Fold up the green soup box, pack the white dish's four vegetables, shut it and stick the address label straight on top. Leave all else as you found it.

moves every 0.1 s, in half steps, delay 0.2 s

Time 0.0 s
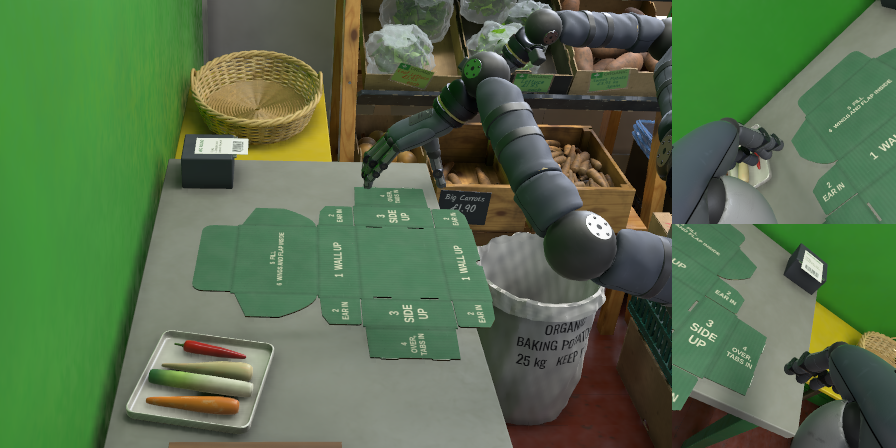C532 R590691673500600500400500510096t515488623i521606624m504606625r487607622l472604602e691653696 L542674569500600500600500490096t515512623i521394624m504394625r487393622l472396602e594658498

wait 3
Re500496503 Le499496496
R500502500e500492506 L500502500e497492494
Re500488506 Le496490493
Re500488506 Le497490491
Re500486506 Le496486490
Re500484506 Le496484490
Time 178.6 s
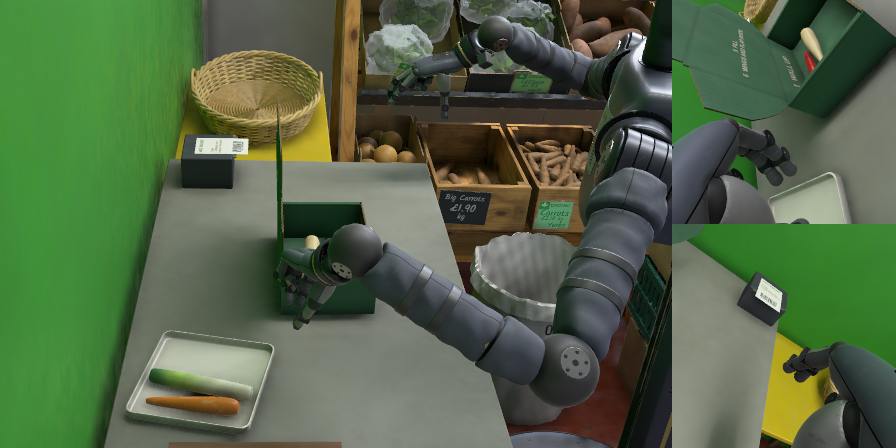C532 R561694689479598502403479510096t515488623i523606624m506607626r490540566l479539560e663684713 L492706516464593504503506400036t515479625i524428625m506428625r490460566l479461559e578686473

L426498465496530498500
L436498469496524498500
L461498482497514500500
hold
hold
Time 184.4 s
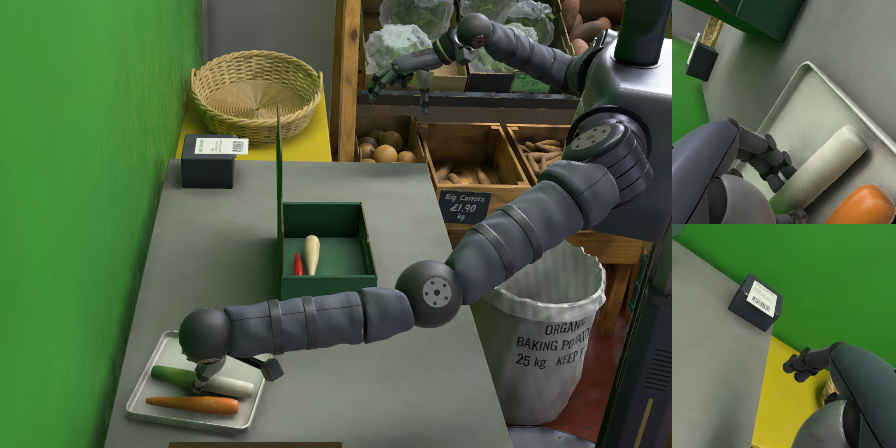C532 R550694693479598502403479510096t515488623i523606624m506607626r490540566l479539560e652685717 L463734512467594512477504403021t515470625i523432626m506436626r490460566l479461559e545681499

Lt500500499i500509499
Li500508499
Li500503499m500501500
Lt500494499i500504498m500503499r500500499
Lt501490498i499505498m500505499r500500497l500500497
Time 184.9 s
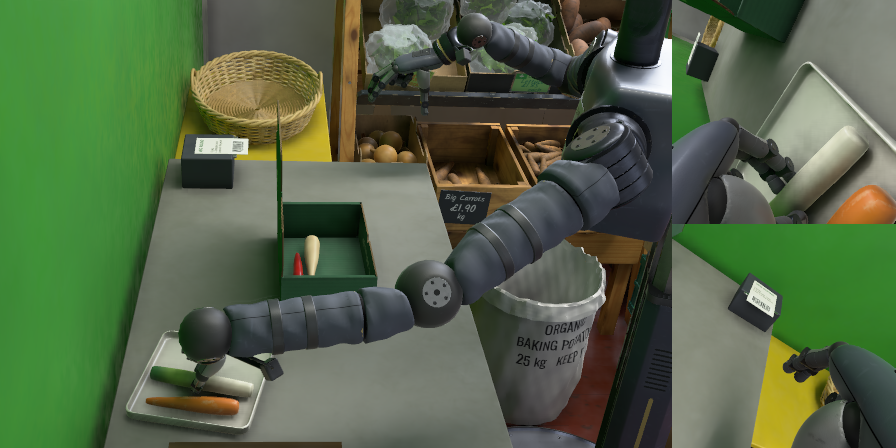C532 R550694693479598502403479510096t515488623i523606624m506607626r490540566l479539560e652685717 L463734512467594512477504403020t515472624i524438626m506437625r490460566l479461559e545681499

Lt501488497i499507498m500505498l501500497
Lr500500497
Li499508498m499505498r500500497l501499498
Ll501500498
Lr500500497l500500498
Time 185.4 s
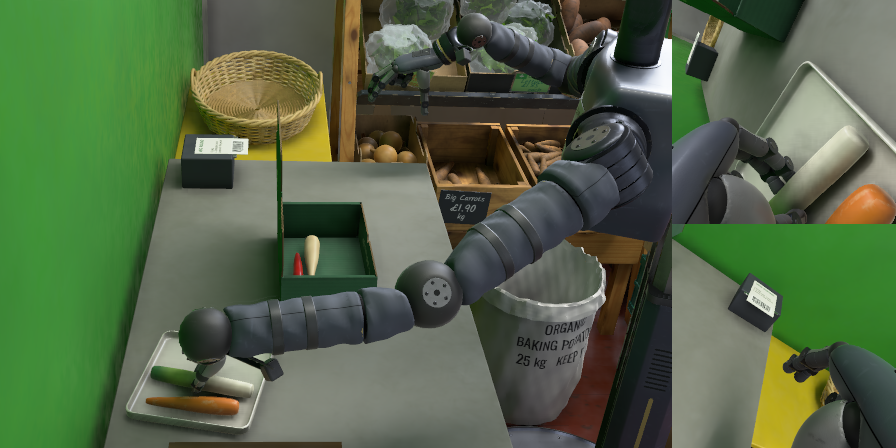C532 R550694693479598502403479510096t515488623i523606624m506607626r490540566l479539560e652685717 L463734512467594512477504403017t515470624i523438626m506438625r490460561l479460555e545681499

Lr500500497l500500498
hold
Lr500499497l500499498
hold
hold
Lr499499499l500499499
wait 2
Lr500499499l500499499
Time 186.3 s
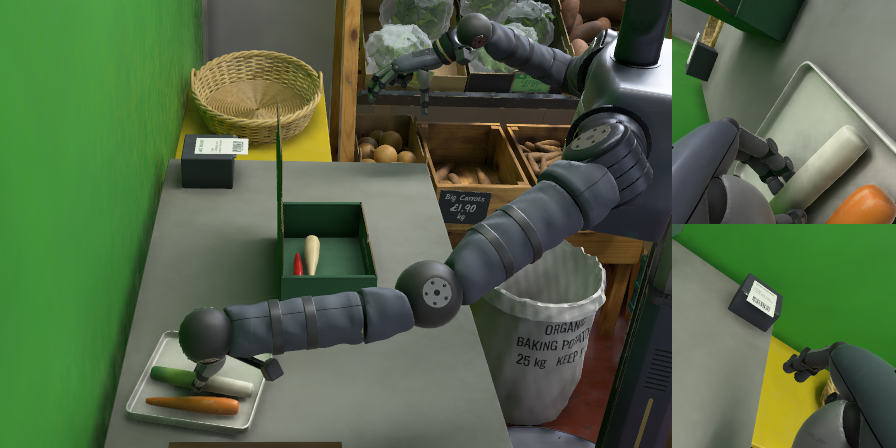C532 R550694693479598502403479510096t515488623i523606624m506607626r490540566l479539560e652685717 L463734512467594512477504403017t515470624i523438626m506439625r490458556l478458551e545681499

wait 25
L499484496
L499456496
L499418499t500491498i500506498m500504499r500499500
L507398502t499493498i500505498m501503499
L525402507500494500500t500491498i499506498
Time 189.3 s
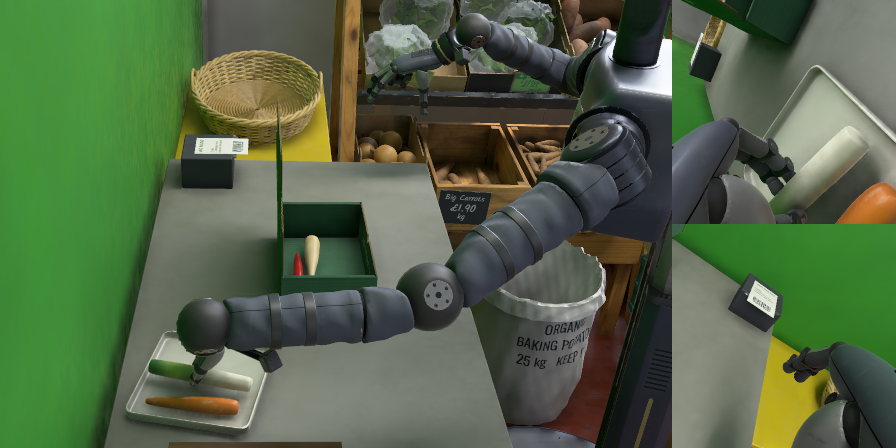C532 R550694693479598502403479510096t515488623i523606624m506607626r490540566l479539560e652685717 L463725511468594511477504403017t515470624i523439626m506439625r490457556l478458551e546680496

L543418514500486500500t501490497e552514441
L562442519500480500500t501488497m499504499
L578466526503474500500t502488497
L588484530503472500500i499506498m499505498
L595492535503470500500t502489497
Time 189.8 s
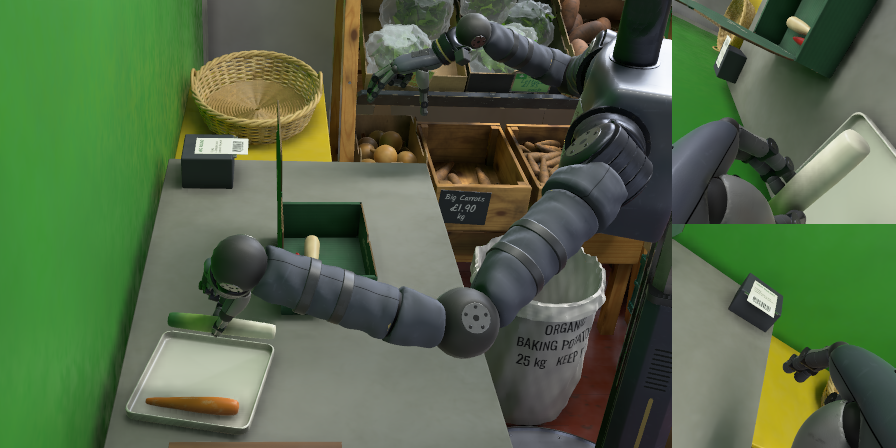C532 R550694693479598502403479510096t515488623i523606624m506607626r490540566l479539560e652685717 L478706516466594505495503400017t514470624i523439626m506438625r490457556l478458551e561683480

L600496538503468500500e596532460
L606500541500466500500e593544479
L609502544500460500500e592542488
L604502556501454499500e577536497
L591504574501446499500e545536510
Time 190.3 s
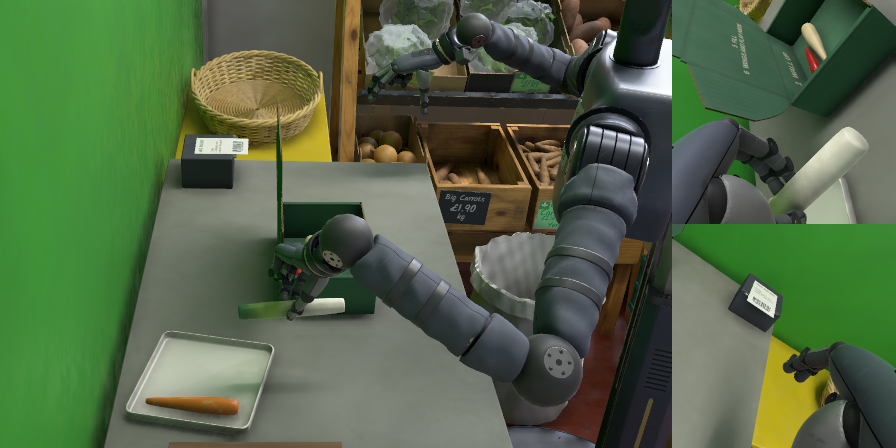C532 R550694693479598502403479510096t515488623i523606624m506607626r490540566l479539560e652684717 L506705526465593493528504404017t515470624i523439625m506439625r490457556l478458551e586692470

L563502586502446493500e489524521
L533502592501448483500e428512534
L511504591499448482500e392508554
L498506592495442494500e386528592
L492506595491438505500e396548632
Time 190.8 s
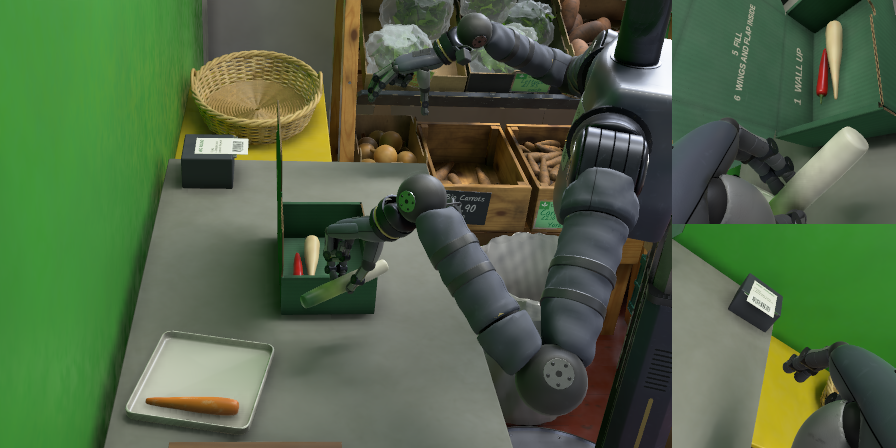C532 R550694693479598502403479510096t515488623i523606624m506607626r490540566l479539560e652685717 L518707549481596478571498430017t515470624i523439625m506439625r490457556l478458551e579698478

L492502603497438514500e415550652
L494500609504444519500e428530640
L498492598506468516500e411454569
L499496552503482506500e394374489
L496508501499480499500e415362461
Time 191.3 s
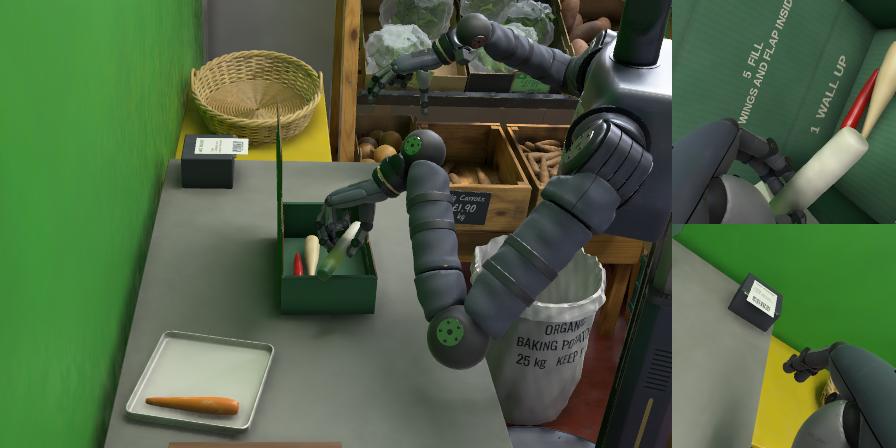C532 R550694693479598502403479510096t515488623i523606624m506607626r490540566l479539560e652685717 L517706575481594470594508467017t515470624i523439625m506439625r490457556l478458551e554702509

L496512493499480496500e451414485
L498506510502486496500e473460512
L501502524501490499500t501490498e474464524
L499500523500490500500t501492498i499505499m500503499e469450523
L496500520500488500500e469444526
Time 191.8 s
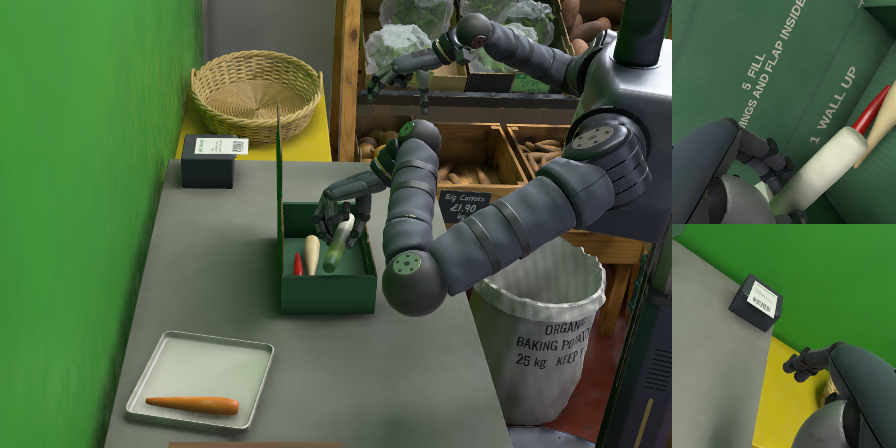C532 R550694693479598502403479510096t515488623i523606624m506607626r490540566l479539560e652685717 L517708577487594467598507480017t515470624i523439625m506439625r490457556l478458551e540680508

L498500518501486499500t502490497m500504498e473452527
L498500518501486499500t502488497i499507498m500505498e478456532
L497502535500480500500t501491498i500506499m500504499e471442554
L494502555500470500500t501492498i500505498m500503499e467424588
L494500546500474500500t501491498i499506498e477442573
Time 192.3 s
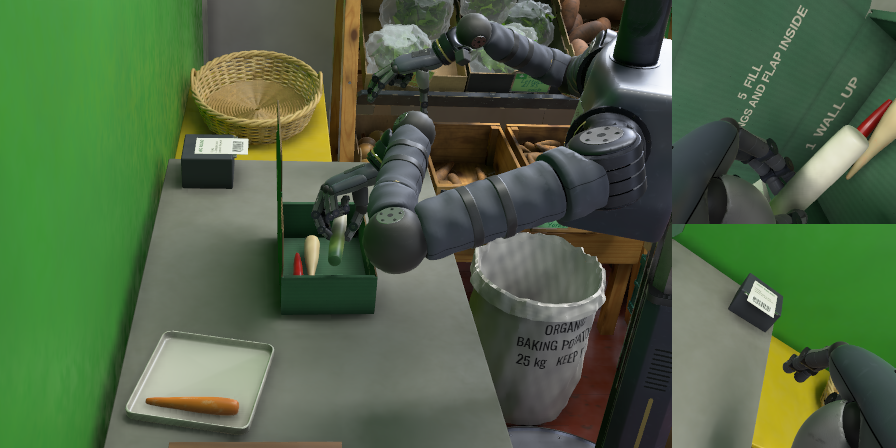C532 R550694692479598502403479510096t515488623i523606624m506607626r490540566l479539560e652684717 L516709583492594466600507494017t515470624i523438626m506439625r490457556l478458551e532666518

L496498523t501490497m500504498e492474532
hold
L500498494503498500500t501492498i499505499m500503499
hold
L501500501500500500500l500500501
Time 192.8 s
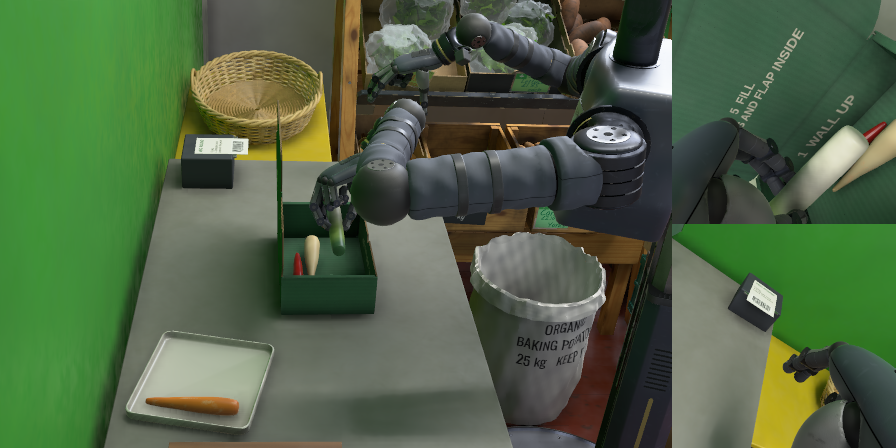C532 R550694692479598502403479510096t515488623i523606624m506607626r490540566l479539560e652685717 L515709589496594466600507507017t515471624i523438626m507439625r490457556l478458551e529658528

hold
hold
hold
hold
hold
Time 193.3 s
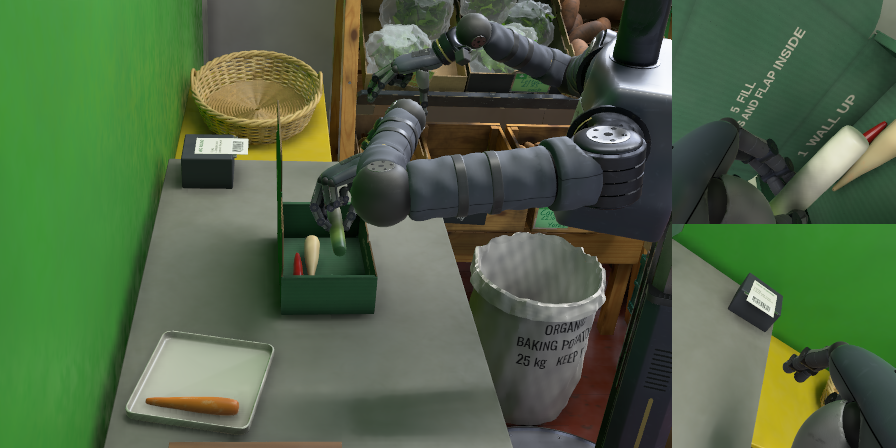C532 R550694693479598502403479510096t515488623i523606624m506607626r490540566l479539560e652685717 L515709589496594466600507507017t515471624i523438626m507439625r490457556l478458551e529658528

hold
hold
hold
hold
hold
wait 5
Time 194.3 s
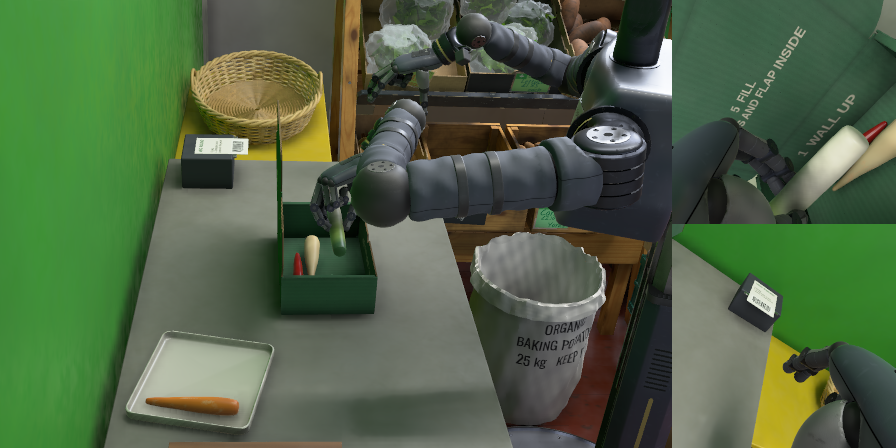C532 R550694693479598502403479510096t515488623i523606624m506607626r490540566l479539560e652685717 L515709589496594466600507507017t515471624i523438626m507439625r490457556l478458551e529658528

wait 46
L500524500e499492501
L499552499e498486510
L499572499e498486518
L500578500t500491498i500505498m499505498e498492521
L500576500t501490497i500506498e501516518
L500568500t501488497l501500500e502528511
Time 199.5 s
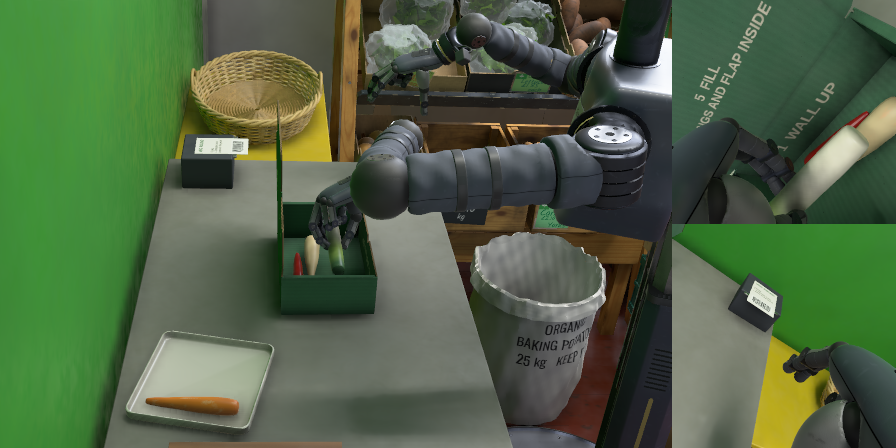C532 R550694693479598502403479510096t515488623i523606624m506607626r490540566l479539560e652684716 L515723589496594465600507507017t515471624i523439626m507439625r490457556l478458551e529656531

L501552499
L499534499
L501518499t501490498
Lt501492498i499504499m500504498
Lt501491498
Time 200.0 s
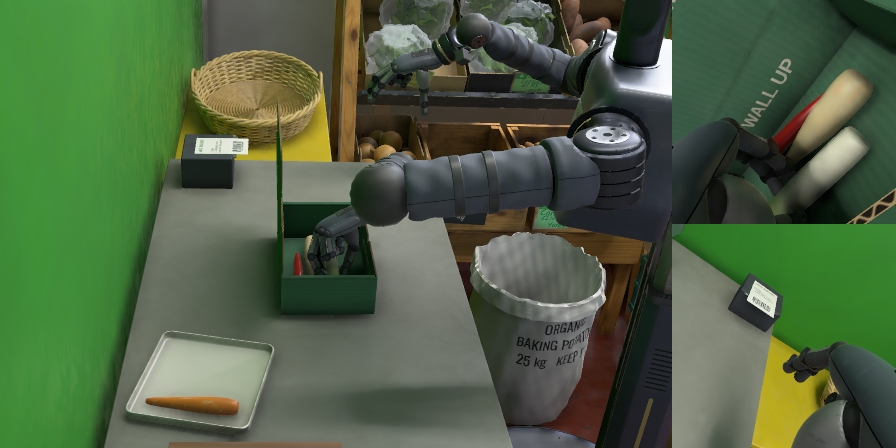C532 R550694693479598502403479510096t515488623i523606624m506607626r490540566l479539560e652685717 L515735589496594466600507507017t515471624i524439626m506439625r490457556l478458551e529661533

Lt501489497i499505498
Lt501488496i499506498m500505498
hold
Lt502489497
hold
hold
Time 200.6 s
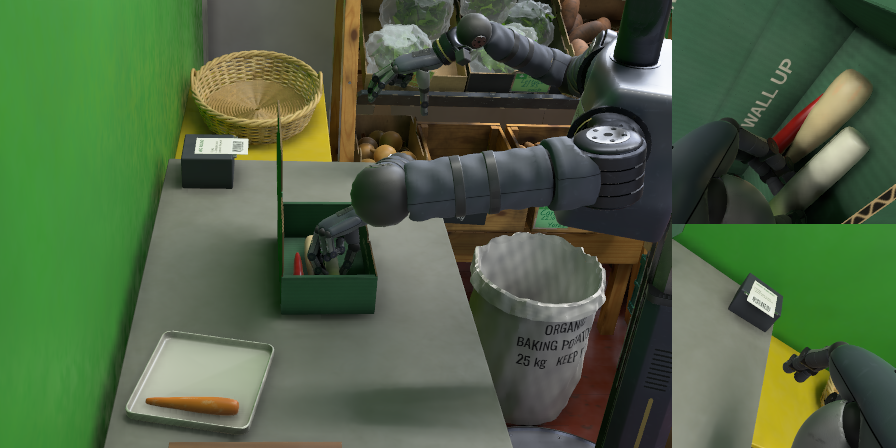C532 R550694693479598502403479510096t515488623i523606624m506607626r490540566l479539560e652685717 L515735589496594466600507507017t515471624i523439625m506439624r490457556l478458551e529661533

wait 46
Lt502488497m500504499
hold
hold
hold
hold
hold
hold
hold
hold
hold
hold
hold
hold
hold
hold
hold
hold
hold
hold
hold
hold
hold
hold
hold
hold
hold
Lt501491498i499504499m500503499
Lt500497500i500501500m500501500
Lt500501500i500499500m500499500
Lt500502500i500498500m500497500
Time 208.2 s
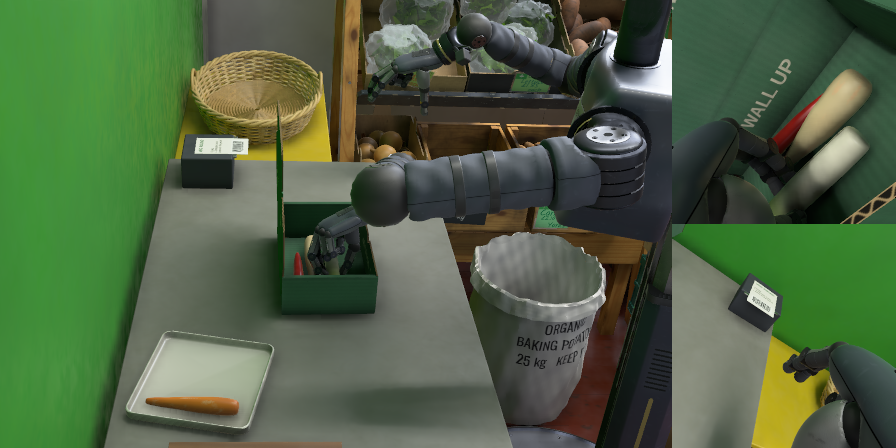C532 R550694693479598502403479510096t515488623i523606624m506607626r490540566l479539560e652685717 L515735589496594466600507507017t515471624i523439625m506439624r490457556l478458551e529661533

Lt500503500i500496500m500496500
Lt500504500i500494500m500494500
Lt500508500i500489500m500493500r500500503l500501501
Lt500509500i501488500m500494501r500502506l501503504
Lt501509500i501490500r500501504l501502506
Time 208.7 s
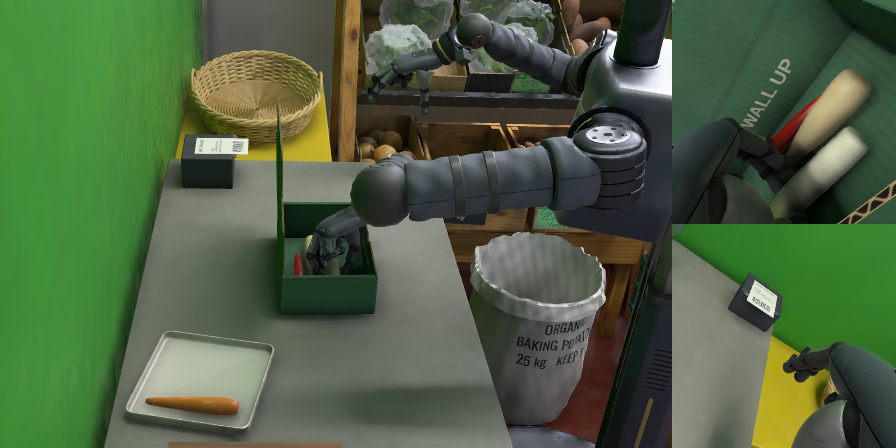C532 R550694693479598502403479510096t515488623i523606624m506607626r490540566l479539560e652685717 L515735589496594466600507507026t515474624i523433625m506432624r490457557l478458551e529661533

Lt501508500i500498500r500502505l500501504
Lt501507501i500502500r500501504l500500503
Lt502506501i500504500r500502503
L501496499t501501501r500501503l501501503
L501474499t501497500i499500500m500501499r500500501l500501502
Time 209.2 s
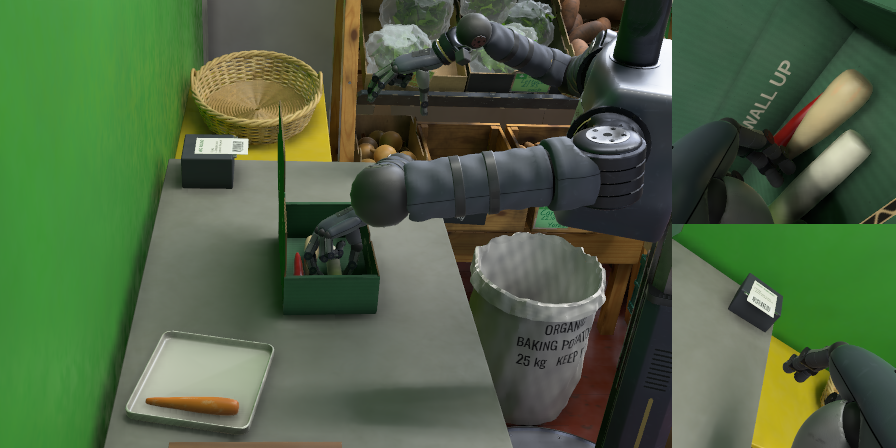C532 R550694693479598502403479510096t515488623i523606624m506607626r490540566l479539560e652685717 L515735589496594466600507507038t514481624i524427625m506429625r490460564l479460558e529661533

L499444499t501490499i500501500m500503499r500499499l500500499
L499414499t501487498i500503499m500505498r500500497l501500497e495446491
L500398492500504500500t500501500i501499500m500498500r500500501l500500501e495416486
L506404462500520500500t499504501i500499500m500497501l500500502e505414444
L508426430499538499500i500499501l500500502e520432395
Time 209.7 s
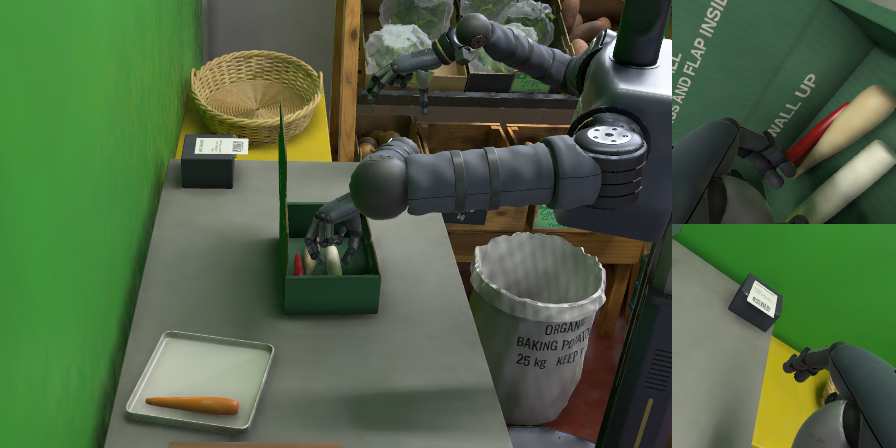C532 R550694693479598502403479510096t515488623i523606624m506607626r490540566l479539560e652685717 L515718588495594466600507505026t516472623i524430625m506432624r490460564l479461558e528650530

L511458403500552497500e541464344
L510482387500560494500e571490314
L513494382498562486500e604502309
L511494386499560482500e634504318
L510494396503558486500
